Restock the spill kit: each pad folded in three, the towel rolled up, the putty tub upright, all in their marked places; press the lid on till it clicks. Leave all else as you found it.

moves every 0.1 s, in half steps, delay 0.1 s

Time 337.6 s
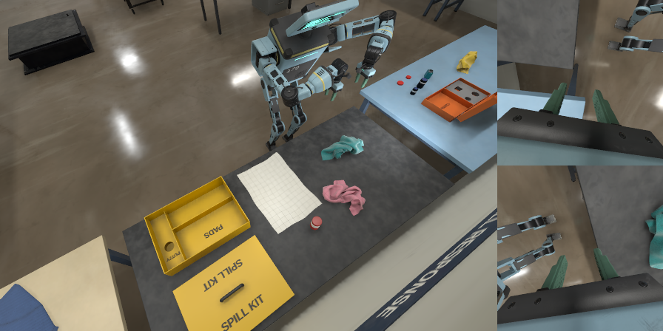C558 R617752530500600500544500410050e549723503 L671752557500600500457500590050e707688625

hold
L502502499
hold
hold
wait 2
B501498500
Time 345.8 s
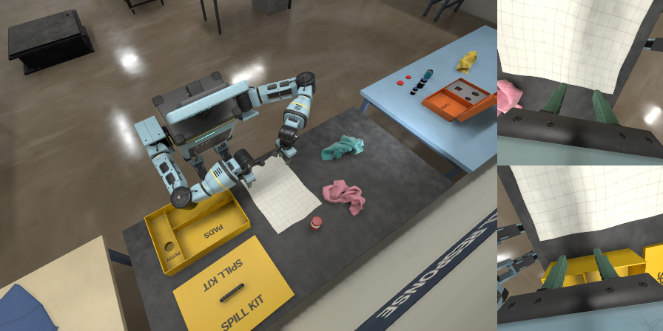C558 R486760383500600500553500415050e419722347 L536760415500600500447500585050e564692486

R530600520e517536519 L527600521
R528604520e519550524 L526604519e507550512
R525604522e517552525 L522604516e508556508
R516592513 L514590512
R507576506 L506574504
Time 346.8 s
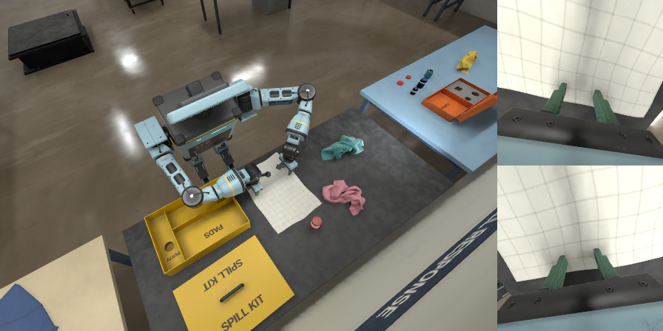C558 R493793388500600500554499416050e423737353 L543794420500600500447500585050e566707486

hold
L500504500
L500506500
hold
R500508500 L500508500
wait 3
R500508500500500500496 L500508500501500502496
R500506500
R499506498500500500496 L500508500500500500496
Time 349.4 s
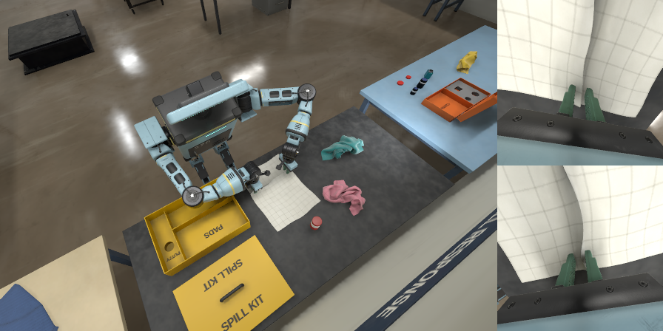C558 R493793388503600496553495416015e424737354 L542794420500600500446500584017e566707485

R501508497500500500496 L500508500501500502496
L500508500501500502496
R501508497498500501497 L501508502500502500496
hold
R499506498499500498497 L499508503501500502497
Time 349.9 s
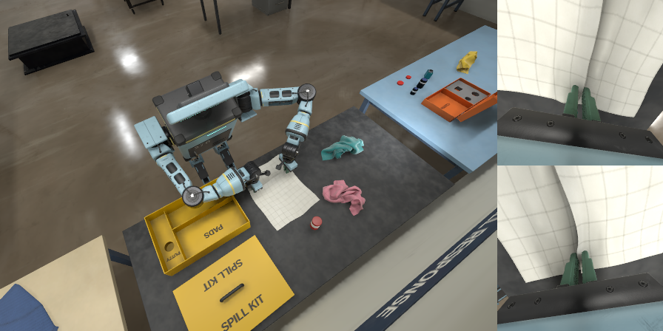C558 R493793388502600496553495416008e424737354 L542794420500600500447501585009e566707485

hold
R499508498500502500497 L501508502503500501497
hold
hold
R499508498500500500505 L499508503500500500500
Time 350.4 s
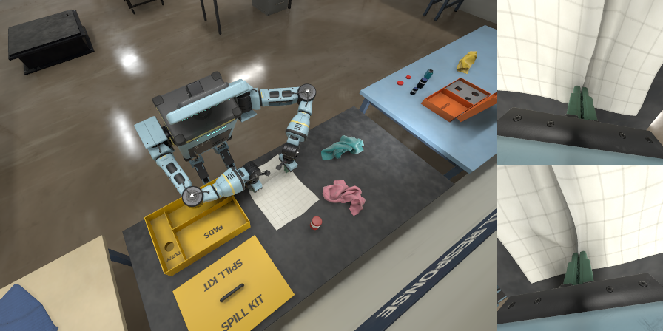C558 R493793388503600496553495415002e424737354 L542794420500600500447500585002e566707485

hold
R499498498498500501500 L501500502500500500505
R501472497496500500500 L501474502497500499500
R504438498495500498500 L501438497493500494500
R502408499494500496500 L502410495491500493500
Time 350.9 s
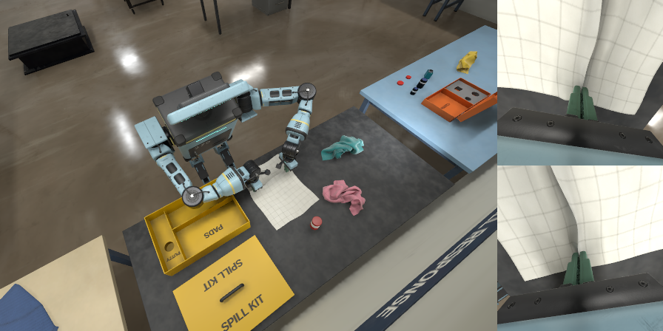C558 R494787388504600493553492416002e424734353 L542788419502600497447503585002e566706489

R501394497494500496500e505472496 L502396495488500492500e494468537
R503392492491500495500e509434492 L503392492488500492500
R503394488489500496500e510406489 L505394487488500492500
R505392482489500494500e505398491 L507394480488500492500
R507394480488500492500e498404494 L505394476488500492500
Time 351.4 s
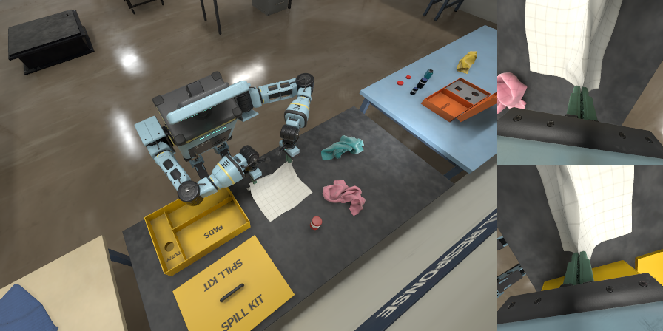C558 R494758385509598485553482417002e426714350 L543759416509598485448517583002e564698496

R506394473487502490500e493398499 L506396473487500490500
R508394473486502493500e491408504 L507396471485502491500
R508394473486502493500e487408510 L507396471486502493500e497480488
R508394473485500491500e483412512 L507396471486502493500e498482486
R505396472485500491500e481426512 L506398469487500490500e499480477
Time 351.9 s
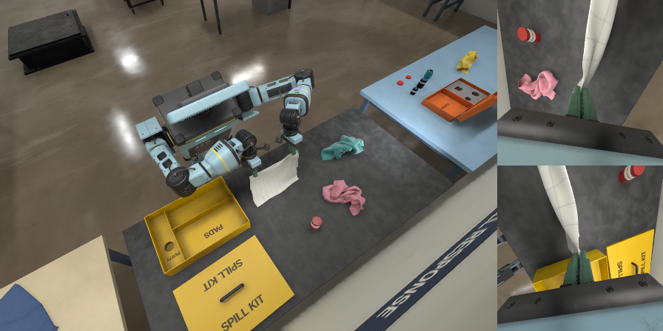C558 R496728378516595472550467420002e423688352 L545730409516595473450532581002e563691494

R499396468485502491500e473422514 L501396467484500489500
R485402461485502491500e458422509 L485402461484502489500
R466412456487502490500e446442495 L467412453485502491500e492466447
R443432448491500493500e431468477 L442434447491500495500
R425454443 L425456443497500497500
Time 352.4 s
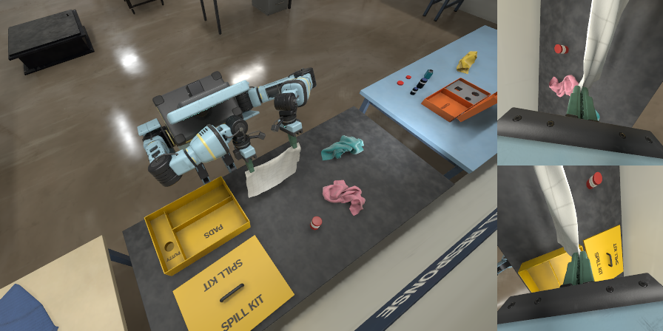C558 R489704367523589461546454424002e411672352 L539705398523589461454545576002e561681482

R412476442 L413476444
R407490446 L407488446497500499500
R405494447498500501500e400506469 L405494447
R407494446497502499500e388492483 L408496448497500499500
R405494447e389498489 L406496449e449460422
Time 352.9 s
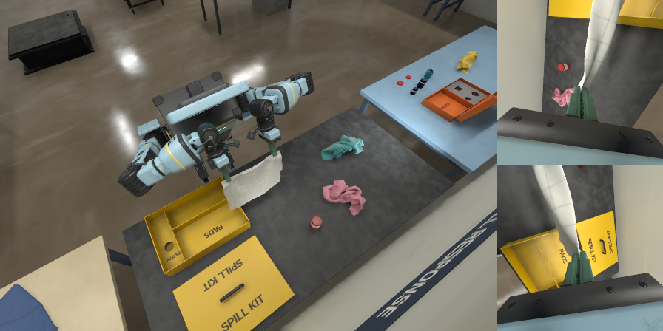C558 R464700352524588459545453424002e384672343 L514701383524588460454547576002e551670459

R406494449e395516489 L405494447e443464424
R407496446498500501500e401526493 L405496447e439470424
R407496446e402530499 L407498446497500499500e433474426
R407494446497500499500e402532505 L407496446e429478431
R407496446e404536511 L408496448e424482435
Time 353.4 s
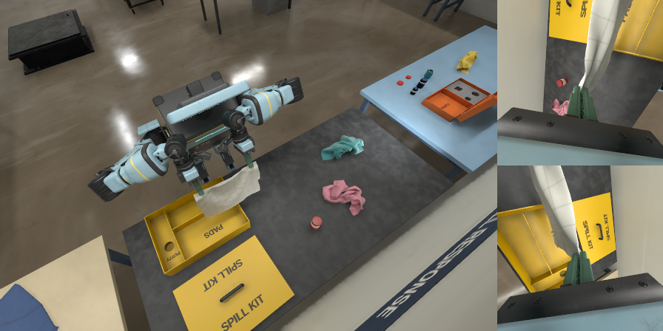C558 R439698338525587458545451425002e356679342 L488700368525588459454548575002e533661438

R405496447e409536516 L405494447497502499500e419486439
R405494447e414536522 L405494447e414490443
R407494446497500499500e420536526 L406496449497500499500e410494447
R416494451e430534526 L414496452e415498454
R437496466e454522520 L437496464e437500471
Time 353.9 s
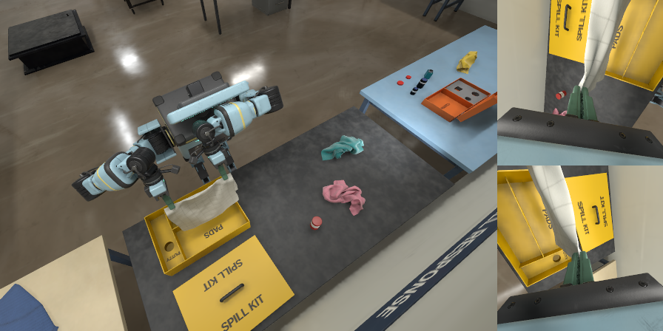C558 R413697324526587457545450426002e333689348 L463698354526587458455549575002e509659423

R463498479 L464498478
R487500490 L488500492
R499500498
hold
hold
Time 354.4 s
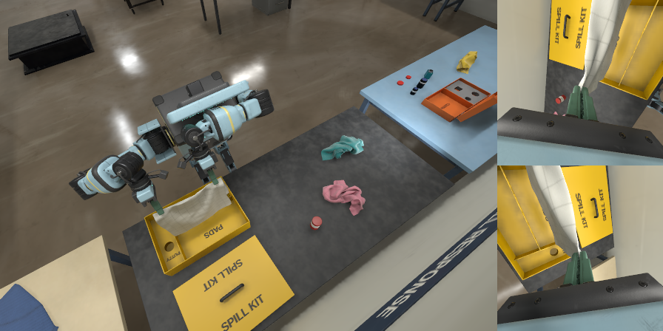C558 R408697321525587457545450426002e330691350 L458698351526587458455549574002e504659421

hold
hold
hold
hold
R500502500 L500504500
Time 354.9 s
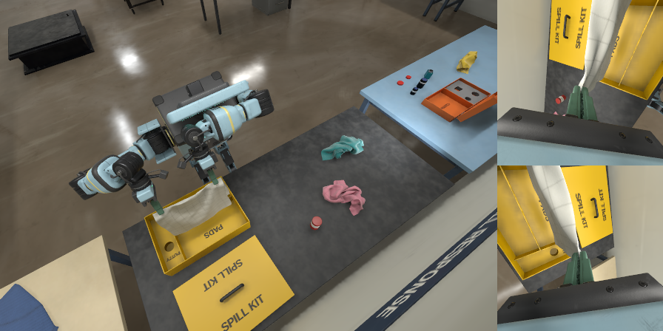C558 R408697321525587457545450426002e330691350 L458698351526587458455549575002e504659421

R500520504 L500522504
R497542508503500501500 L498542510
R497560512 L497560512501500502500
R496572515503498501500 L496570515503498501500
R496578515503498501500 L496576517503498503500e510522489
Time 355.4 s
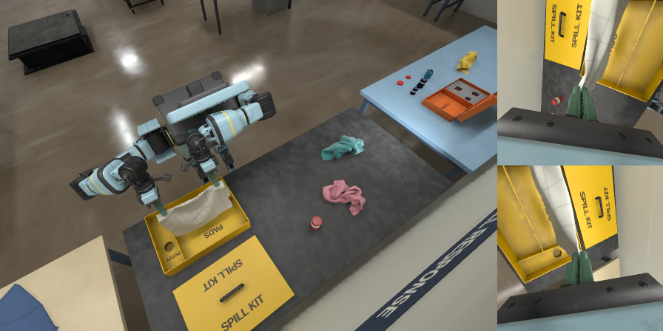C558 R408709324525587458546451425002e325696351 L457710354525588459454548575002e507663419

R497576512503498503500 L496574515503500503500e510522489
R499572507506500504500 L500572509506500504500e511528484
R504570498506500504500 L503570501506500504500e507532482
R512566482508500503500 L511566484507500506500e509538481
R519560468509500505500 L521560467509500505500e509540481
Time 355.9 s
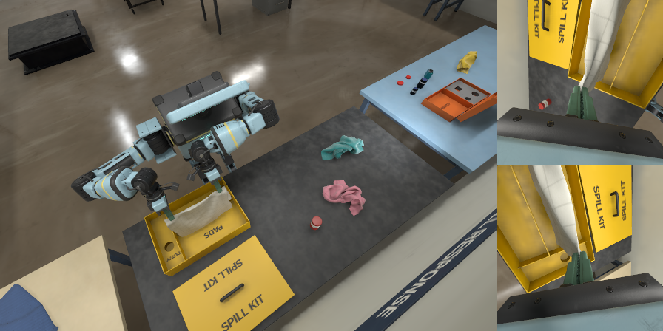C558 R408729324522590463547457423002e323702352 L457730355522590464452543577002e510671415

R528554455507500506500 L529552451509500505500
R535550446506500504500 L534550444506500504500
R536552443506500504500e540504472 L534552444506500504500
R533556446506500504500e541504474 L532554447507500506500
R530558448507500506500 L530560448507500506500
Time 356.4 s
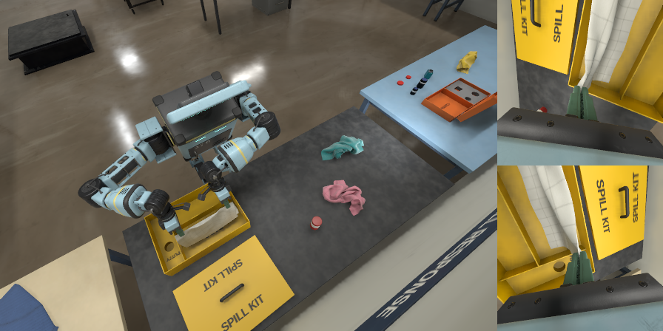C558 R417744310518594470549465420002e333704345 L466745340518594471450534580002e511684409

R529562451509500505500 L531562450507500506500e492548482
R531562452508500503500 L529560451507500506500
R527564458508500503500 L526564458507500506500
R507564486506500504500 L508564488506500504500
R486560519503500503500 L488560518505500502500
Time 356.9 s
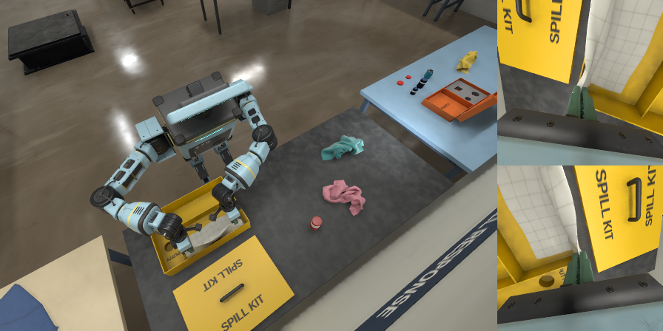C558 R424761299514597478551474418002e344708339 L473762330514597478449526582002e508698405

R472554545503500503500 L472554545e512514503
R464550559 L464550559503500501500e516506506
R464550559 L466548558e510508502
R465550554 L467552556e507514501
R468552551 L468552551e504518500
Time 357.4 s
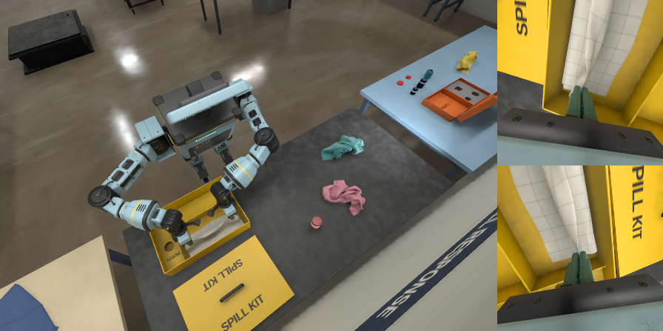C558 R415775313513597479551475418002e334713344 L464776344513597479449524582002e511701405

R469554550 L469552548e499520498
R470552548 L470554548e497520497
R472550545 L474552546e494522496
R478540536 L478540536e495516498
R487524521 L487522521
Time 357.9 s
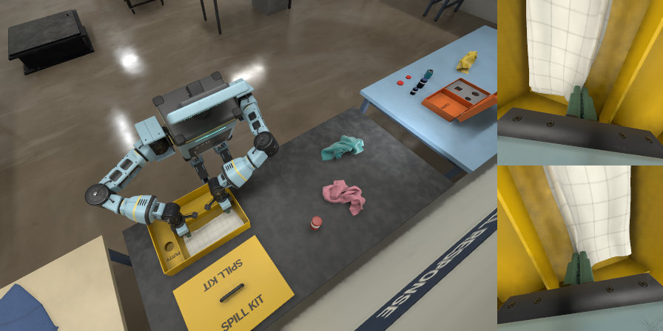C558 R408789325513597479551475418002e327716349 L457790356513597480449524582002e510707404

R493512509501500502500 L495510509
R497504503 L497504503501500502500
hold
L500500500
R500500500500500500510 L500500500500500500510
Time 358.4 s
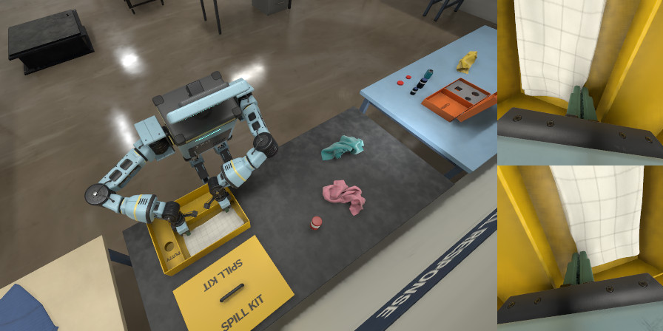C558 R407790326512597479551476418002e326717349 L456791357512597480449524583002e509707404

hold
R500496500500500500510 L501496502500500500513
R497478503 L498480505
R496458506 L496460506
R496440506 L498440505
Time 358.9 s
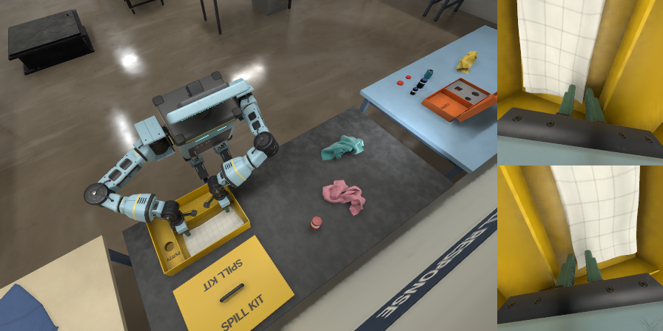C558 R406785327512597479551476418019e325716350 L455787358512597480449524583019e510705405

R501426502503500501507 L501426502502500499507
R506414493505500502500 L504414494505500502500e508452509
R510410487509500505505 L508410488509500505505e509452511
R511408484509500507500 L510408483511500506500
R512412482509500507500 L509414481509500507500
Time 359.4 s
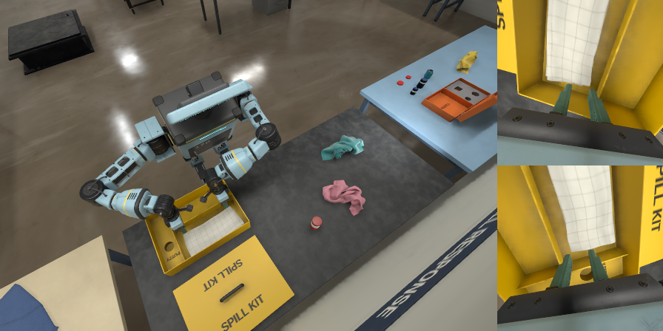C558 R408762325509598484552482416031e327710349 L457764356509598485448518584031e513693407

R509434485508500503500e522474486 L509434485506500504500
R507458491505500502500 L507458491505500502500
R502480495 L503480497503500501500
hold
hold
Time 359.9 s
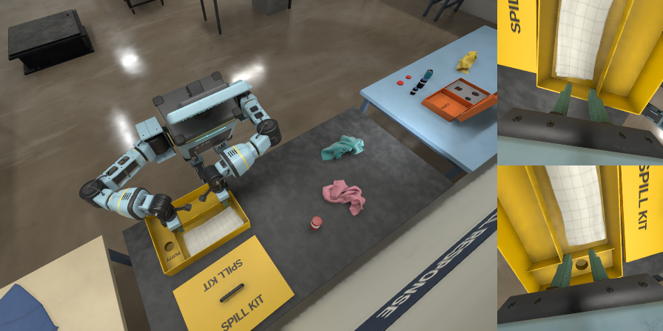C558 R409752323507599488552486416031e330706347 L458753354507599489448513584031e513690408

hold
B500501500
B500503500
B500507500
B500510500
B500514500
L500500500 B500517500
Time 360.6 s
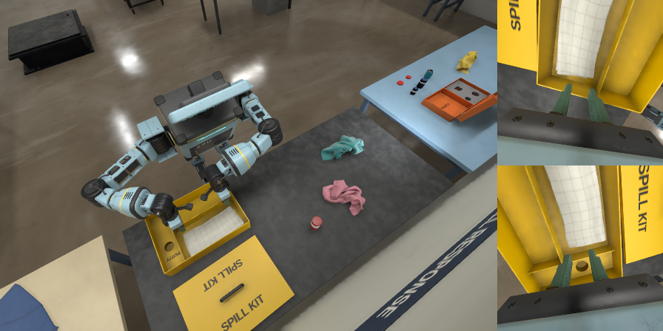C558 R412752325507599488552486416031e334706349 L461753356507599489448513584031e517690410

B500520499
B501523499
B501525500
B500528500
B500531499
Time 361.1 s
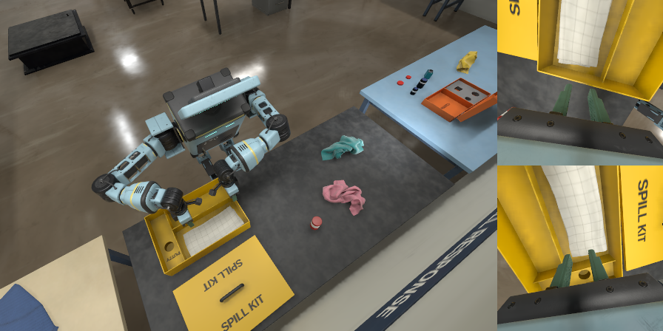C558 R422752331507599488552486416031e345706356 L471753362507599489448513584031e528690417

B501533499
B501534500
B500535500
B500537499
B501538499
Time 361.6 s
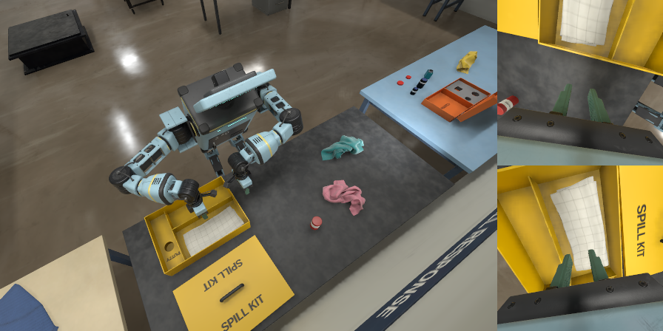C558 R438752340507599488552486415031e361706366 L487753371507599489448513584031e544690426

B501539499
B500539499
B500539499
B501538500
B501537500
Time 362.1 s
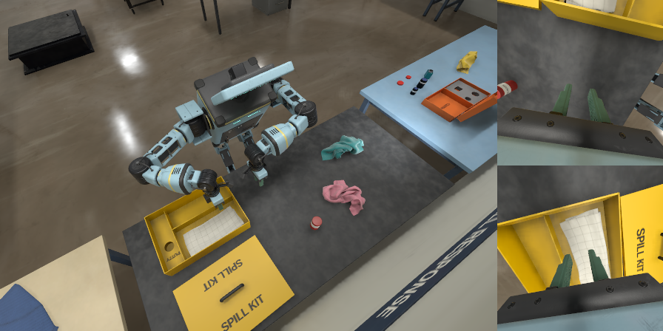C558 R455752352507599488551486415031e379706377 L505753382507599488448513585031e562690437

B501536499
B500535499
B500534499
B500532500
B501530500
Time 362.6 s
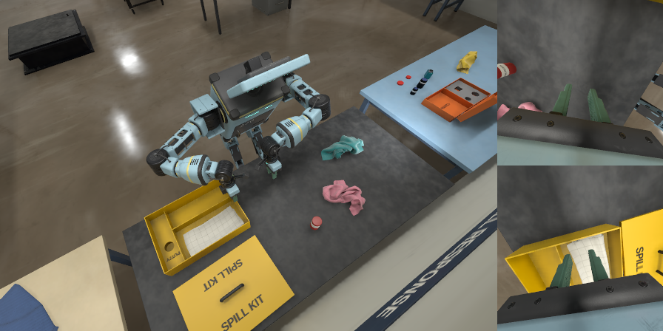C558 R472752362507599488551486415031e395706387 L521753392507599488449513585031e578690446

B501527500
B500524499
B500522499
B500519500
B500516500
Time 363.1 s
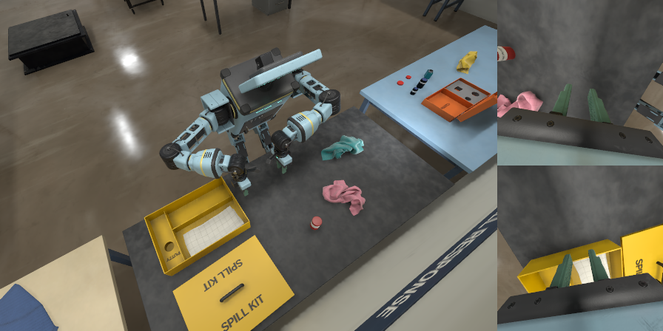C558 R483752368507599488551486415031e406706393 L533753399507599488449513585031e589690453

B500513500
B500509500
B500505500
hold
hold
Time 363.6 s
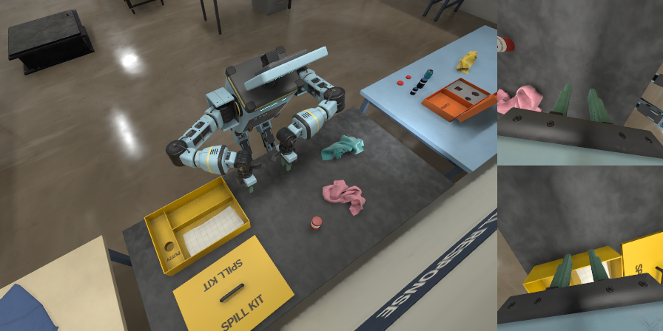C558 R488752371507599488551486415031e409706396 L537753401507599488449513585031e593690455

hold
hold
hold
R509498500501500502506 L530504498501504502500
R520494500503500501512 L561508495503506501503
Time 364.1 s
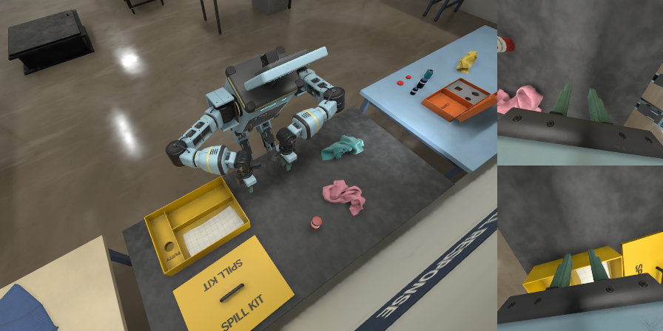C558 R488752371507599488551486415031e410706395 L538753401507599488449513585031e595691456

R531492502503500503500 L589514494505508502500
R534492503503500503506 L600514494505510502500
R534490503505500502500 L606514493505512502500e560510533
R534490503505500502507 L606516493505512502500
R533490501503500503500 L608514493503512501500
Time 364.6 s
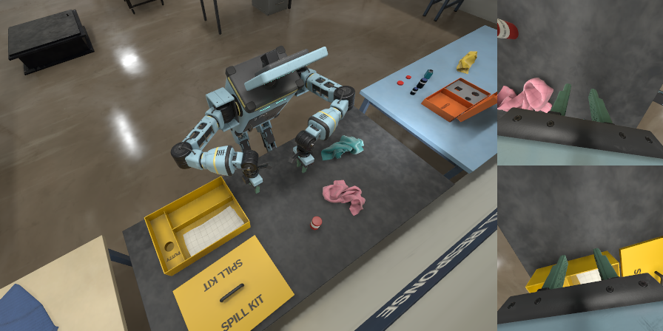C558 R496750371505600492551491415056e419704390 L563757400504600492457509590034e611695464

R533490501503500503506 L605514492503512501500
R534492503505500502500 L605514492505510502503
R534492503505500502506 L605516492505510502500e530514524
R534492503505500502500 L605514492505512502500e525512522
R534490503503500503506 L606514493504512500500e521518517
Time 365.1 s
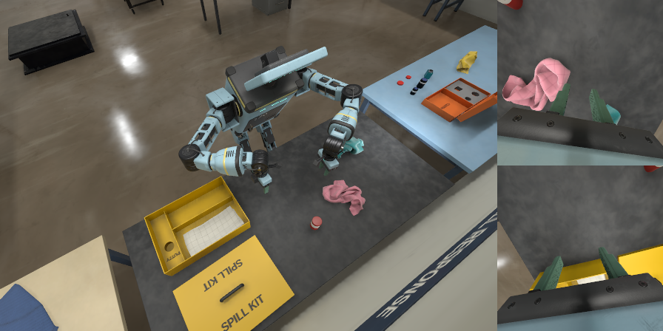C558 R505747372502600496551496414068e430702386 L593761397501600496467504594037e621700471

R533492501503500503500 L608518493504512500500e514516513
R533490501505500502503 L603514492503510501500
R524494500 L576512495503508501500
R515496500 L547506497503506501500
R507498501 L521500498
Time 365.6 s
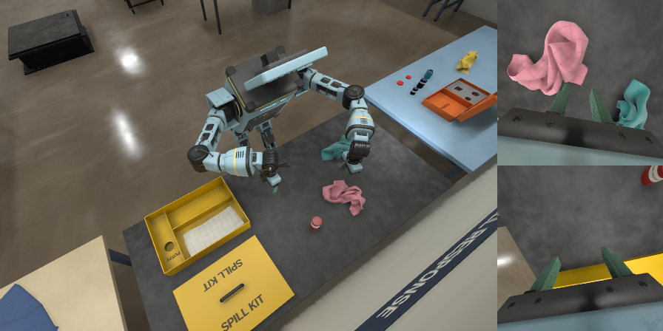C558 R513745372500600500551500414077e438701384 L618765396500600500476500597037e623704472

R503500501500498500500 L504500498
R500500500
hold
hold
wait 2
L497498499
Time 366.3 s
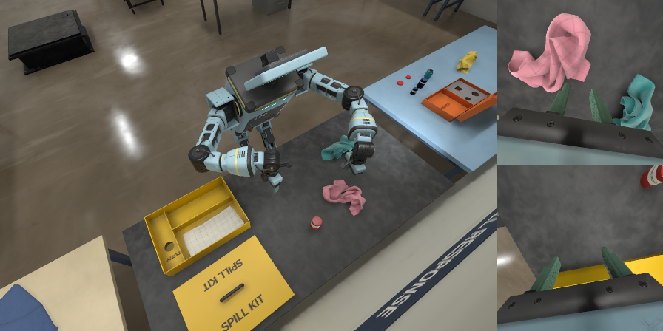C558 R514745372500600500552500415077e438701384 L619765396500600500477500597037e623704472

hold
hold
hold
L506544513500504500500
L510586524500508500500
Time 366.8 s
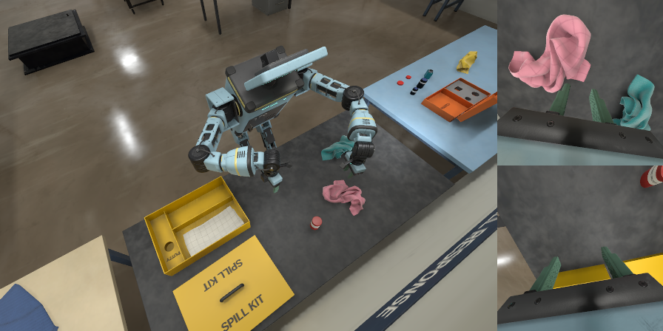C558 R514745372500600500552500415077e438701384 L619768397500600500478500597037e624706473

L512606528500510500500e519546518
L509598520500508500500e509542511
L503578501500504500500e493540494
L500556485e481532482
L497536484
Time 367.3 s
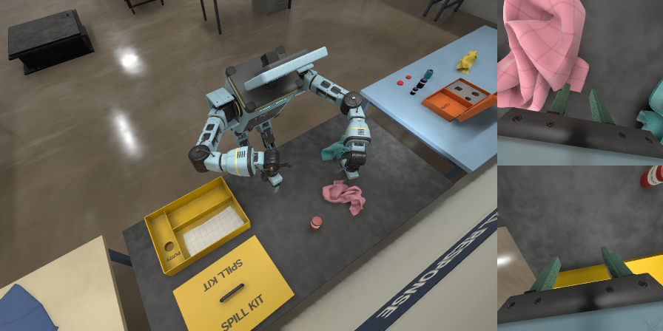C558 R514745372500600500552500415077e438701384 L621791399500600500483500599037e624717473

L499522492
L499510498
L500504500
hold
hold
L501504502500500500495
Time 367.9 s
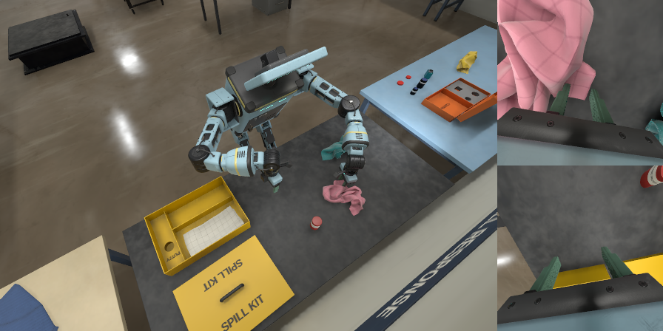C558 R514745372500600500552500415077e438701384 L621794398500600500483500599037e623719472

L501506502497500499500
L501508502497500499496
L501508502497500499500
L503508503498500501496
L503508503498500501500
